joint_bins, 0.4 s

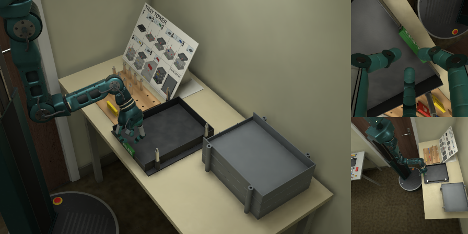R joints -25 -8 112 -29 -81 -131, 355 74 90, -6 0 -100, -90 44 5, 30, tips 0 -23 153, 20 12 152, -20 12 153. Torso joints 783. Base. Camera 650 -1141 1363, -7 73 -68, 100 10 0

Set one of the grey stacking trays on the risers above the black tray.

143 139 142 128 103 141 51 128 128 128 128 128 128 128 128 128 128 128 128 128
